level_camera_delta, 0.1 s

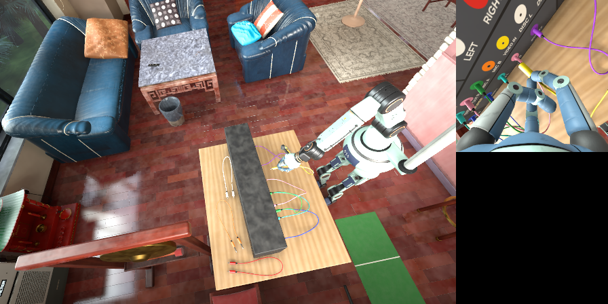R 197 1091 532, -55 83 9, 80 50 33, 12, tips 0 28 100, 6 3 146, -7 3 146. Base. Camera 1254, -8 86 51, 100 9 0

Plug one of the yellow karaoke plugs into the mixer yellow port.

R481510497499501501505t500500501i482500490m517498490 B500500500
